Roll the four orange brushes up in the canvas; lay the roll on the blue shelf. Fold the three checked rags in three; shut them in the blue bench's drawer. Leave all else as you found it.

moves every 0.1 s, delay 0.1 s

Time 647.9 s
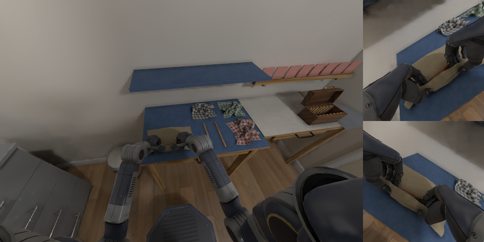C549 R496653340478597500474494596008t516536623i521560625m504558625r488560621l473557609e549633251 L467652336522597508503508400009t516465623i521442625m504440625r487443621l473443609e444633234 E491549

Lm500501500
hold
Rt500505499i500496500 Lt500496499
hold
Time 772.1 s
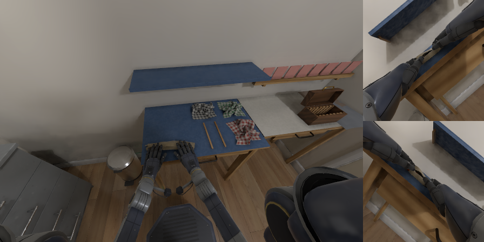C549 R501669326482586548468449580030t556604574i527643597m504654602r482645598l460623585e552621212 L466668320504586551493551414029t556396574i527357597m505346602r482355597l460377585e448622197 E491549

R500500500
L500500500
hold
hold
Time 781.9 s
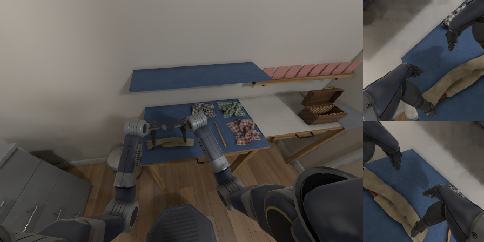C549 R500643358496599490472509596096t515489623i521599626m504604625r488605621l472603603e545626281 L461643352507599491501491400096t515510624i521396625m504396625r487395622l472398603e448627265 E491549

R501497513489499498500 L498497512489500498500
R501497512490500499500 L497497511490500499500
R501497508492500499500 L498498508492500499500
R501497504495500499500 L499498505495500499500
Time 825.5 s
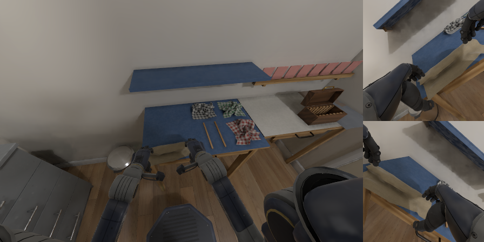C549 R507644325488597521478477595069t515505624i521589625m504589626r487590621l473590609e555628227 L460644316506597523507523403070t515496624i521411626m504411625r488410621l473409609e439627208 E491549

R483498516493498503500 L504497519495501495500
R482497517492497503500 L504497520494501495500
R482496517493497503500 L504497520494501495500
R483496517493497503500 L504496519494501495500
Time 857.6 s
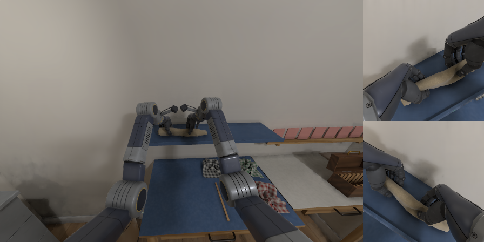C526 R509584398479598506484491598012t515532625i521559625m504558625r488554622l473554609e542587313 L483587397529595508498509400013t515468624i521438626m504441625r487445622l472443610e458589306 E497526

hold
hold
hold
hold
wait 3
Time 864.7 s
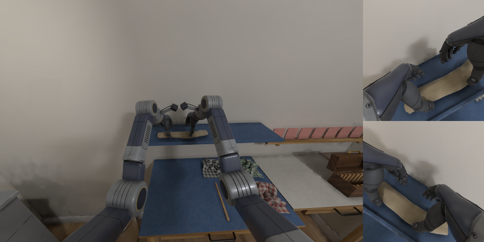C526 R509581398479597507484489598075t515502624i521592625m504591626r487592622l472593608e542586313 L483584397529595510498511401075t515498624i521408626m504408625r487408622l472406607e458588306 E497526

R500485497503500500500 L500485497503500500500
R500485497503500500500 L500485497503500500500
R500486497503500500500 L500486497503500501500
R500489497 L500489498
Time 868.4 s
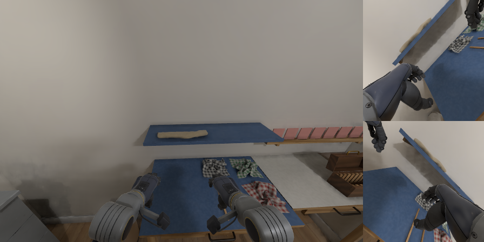C526 R533616327499594534479467592060t515509624i521584625m504584626r487585622l472587609e552641246 L470616329498594534479533408059t515490624i521416626m504416625r487415622l472413609e446640249 E497526

L500500499
R500499498500500500500
hold
hold
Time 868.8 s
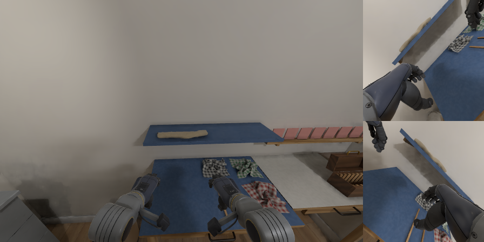C526 R533616326498594534478466592060t515509624i521584625m504584626r487585622l472587609e552641244 L470616328498594534479533408059t515490624i521416626m504416625r487415622l472413609e446640248 E497526

hold
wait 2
L500499500
hold
hold
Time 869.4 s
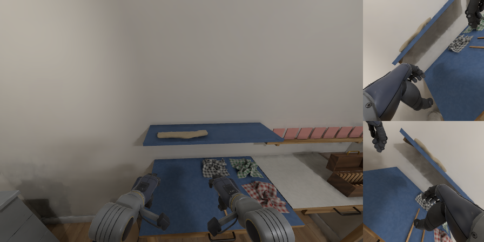C526 R533616326498594534478466592060t515509624i521584625m504584626r487585622l472587609e552641244 L470616329498594534479533408059t515490624i521416626m504416625r487415622l472413609e446640248 E497526

hold
E492509
E469532
E440560
E421579
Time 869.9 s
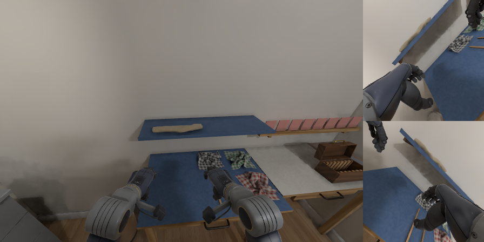C532 R521614331494594534468466588060t515509624i521584625m504584626r487585622l472587609e549639251 L459614326495594534490533406059t515490624i521416626m504416625r487415622l472413609e444638243 E491532

E422578
E445555
hold
hold
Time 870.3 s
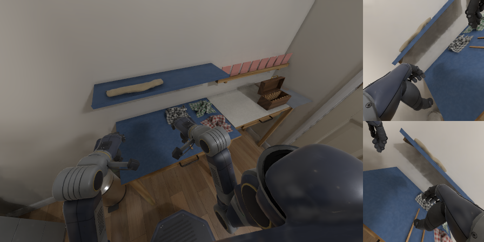C548 R493608336485594531445466576060t515509624i521584625m504584626r487585622l472587609e541633268 L434608315486594531515533407059t515490624i521416626m504416625r487415622l472413609e442632231 E475548

hold
L500500499
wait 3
Lt500502500i500498500m500499500
Lt500507501i501493501m500494501r500509499l501503500
Lt500513501i502485501m501487501r501532484l504526497
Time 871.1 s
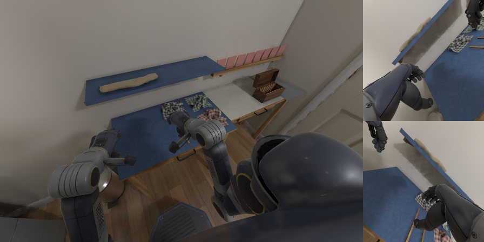C549 R492608336485594531444466576060t515509624i521584625m504584626r487585622l472587609e541633268 L433608314485594531516533407062t515492624i521415626m504415625r487416622l472413609e442632231 E474549

Lt501515500i502485500m502482500r502543459l507545479
Lt501512499i502488498m502484499r502530451l505540459
Lt500509498i501493498r502512467l503519456
Lr501501488
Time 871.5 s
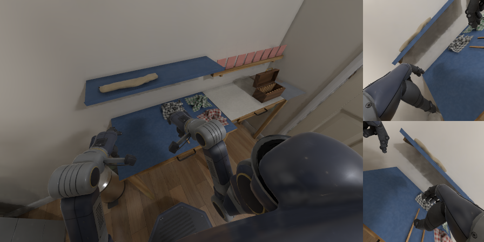C549 R492608336485594531444466576060t515509624i521584625m504584626r487585622l472587609e541633268 L433608314485594531516533407096t516508624i523397625m506395626r489460575l479462578e442632231 E474549

Lr500500498
Lr500499496l500499497
Rt500498500i500503500m500501499r500499500 Lr500500498
Rt500493501i501509501m500506500r500490499l501496501 Lr500500498
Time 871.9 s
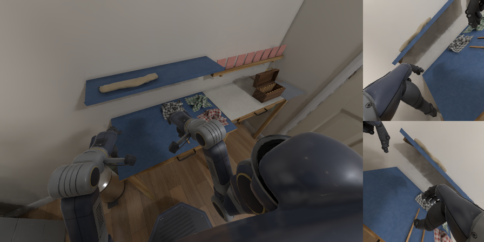C549 R492608336485594531444466576060t515509624i521584625m504584626r487585622l472587609e541633268 L433608314485594531516533407096t515512623i524394624m506393625r490460568l478461560e442632231 E474549

Rt500488501i502516501m501513501r501468484l503474497 Lr500500498
Rt500486499i502516499m502517500r502457460l507454478
Rt500487498i502508499m502516500r502470453l506460457
Rt500490498i501505498r502488466l503482456
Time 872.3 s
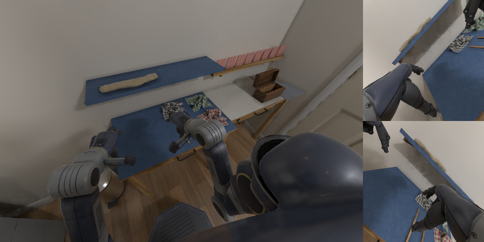C549 R492608336485594531444466576093t515493624i523601626m506602626r489541583l479540587e541633268 L433608314485594531516533407096t515513623i524394624m506393625r490460566l478461560e442632231 E474549

Rr501498487l500499475
Rm500501499r500500497l500501493
Rr500501496l500500497
Rr500501496
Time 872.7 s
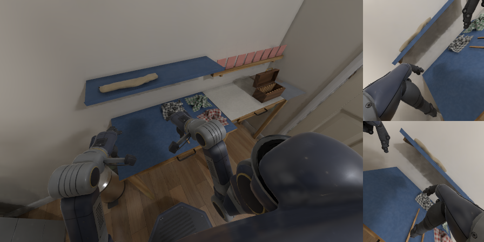C549 R492608336485594531444466576096t515488623i524606624m506606625r490540569l479539561e541633268 L433608314485594531516533407096t515513623i524394624m506393625r490460566l478461560e442632231 E474549

Rr500500498
Rr500500499
B500496500
B502485500
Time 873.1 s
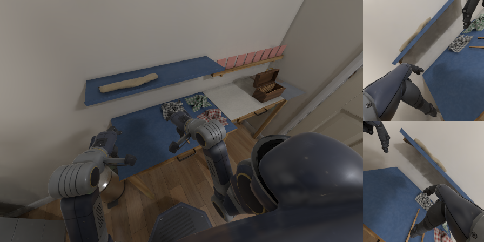C549 R492608336485594531444466576096t515488623i524606624m506607625r490540567l479539560e541633268 L433608314485594531516533407096t515513623i524394624m506393625r490460566l478461560e442632231 E474549

B504471500
B505459500
B505450499
B506445499
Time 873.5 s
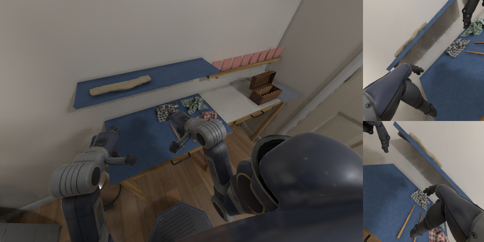C549 R492608337485594531444466576096t515488623i524606624m506607625r490540566l479539560e542633268 L434608315485594531516533407096t515513623i524394624m506393625r490460566l478461560e442632231 E474549

B507444500
R498499498 B507447500
B505453500
B504463500
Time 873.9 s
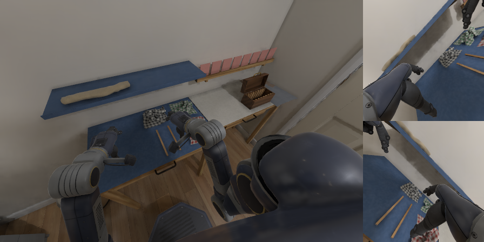C549 R491608336485594531444466576096t515488623i524606624m506607625r490540566l479539560e540633268 L433608314485594530516533407096t515513623i524394624m506393625r490460566l478461560e441632230 E474549

B503476500
B501490500
hold
hold
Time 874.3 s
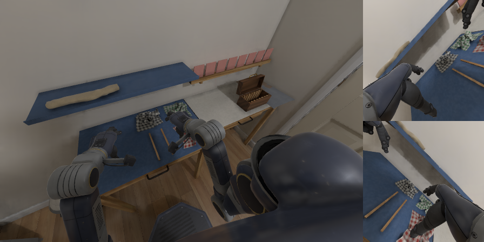C549 R491608336485594531444466576096t515488623i524606624m506607625r490540566l479539560e539633268 L432608314485594530516533407096t515513623i524394624m506393625r490460566l478461560e440632230 E474549

hold
hold
hold
hold
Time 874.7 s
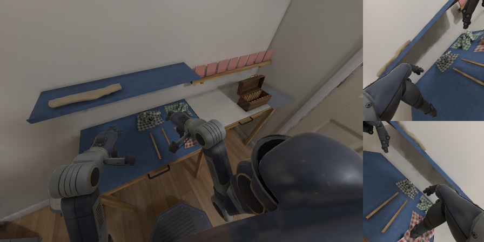C549 R491608336485594531444466576096t515488623i524606624m506607625r490540566l479539560e541633268 L433608314485594531516533407096t515513623i524394624m506393625r490460566l478461560e441632231 E474549

hold
hold
hold
hold
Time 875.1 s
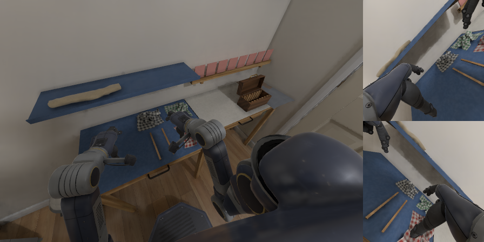C549 R492608337485594531444466576096t515488623i524606624m506607625r490540566l479539560e541633268 L433608314485594531516533407096t515513623i524394624m506393625r490460566l478461560e442632231 E474549

hold
E502500
E519500
E545500
E569500
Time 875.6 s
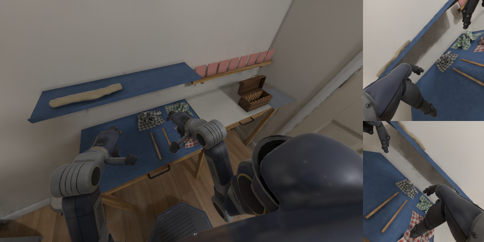C549 R496608337486594531447466578096t515488623i524606624m506607625r490540566l479539560e542633267 L437608317487594531512533406096t515513623i524394624m506393625r490460566l478461560e442632233 E477549

E574500
E556500
hold
hold
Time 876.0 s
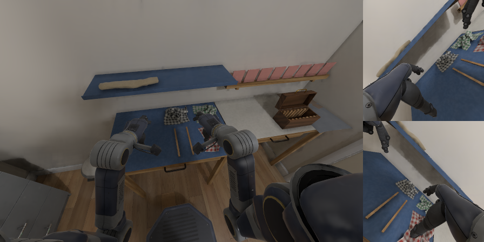C549 R525608333496594534471466590096t515488623i524606624m506607625r490540566l479539560e550633253 L463608331496594534486533407096t515513623i524394624m506393625r490460566l478461560e444632249 E493549

hold
hold
hold
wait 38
R500501502499500500500t500509501i500492501m500495500 L502501501499500500500t500496501i500504501m500504500
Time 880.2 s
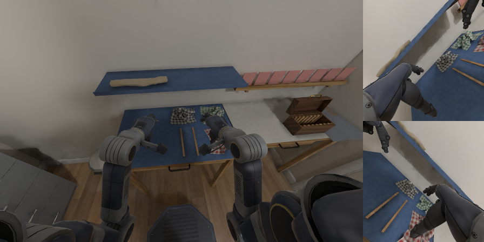C549 R528608332497594534474466590096t515488623i524606624m506607625r490540566l479539560e551633251 L465608331497594534483533407096t515513623i524394624m506393625r490460566l478461560e445632250 E494549

R499503506498500500500t500516501i500484501m500487500 L503503505498500500500t500488502i500512501m500512500
R498507511497500500500t500514501i500486501m500487500 L506507510497500499500t500486501i500513501
R497511516495499500500t500505500i500494500m500489500 L509511515495499499500t500488500i500511500m500511500
R497514522493499500500t500503500i500498500 L512514519493499499500t500497500i500499500m500501500
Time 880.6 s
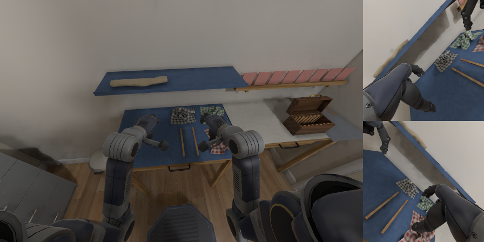C549 R527611336497595530473470592075t515503624i524590625m506594625r490540566l479539560e551632257 L467611335498595530484529406079t515500625i524407626m506405625r490460566l478461560e445631255 E494549

R497516525492499500500 L513516522492499498500t500492500i500504500m500505499r500500498l501500498
R496517526492499500500 L514517523492499498500t500497500i500500499m500501500r499500500l501500500
R495516526492499500500 L514516523492499498500t500492500i500504500m500503500r500500499l500500499
R496516526492499499500 L514516523492499498500t500503500i500501500r500500501l500500501
